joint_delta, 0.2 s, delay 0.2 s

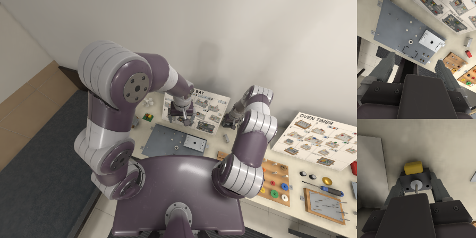R joints 25 70 20 69 2 20 -22, 474 -373 15, 0 0 -100, -7 -100 0, 60. L joints -37 19 6 118 -1 36 38, 351 -19 325, 0 0 -100, 0 -100 0, 94. Torso joints 903. Base. Camera 33 -3 904, 48 0 -87, -1 -100 0

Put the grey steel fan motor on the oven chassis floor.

R499499500501498501503490 L546477522546501456481500 B500500500
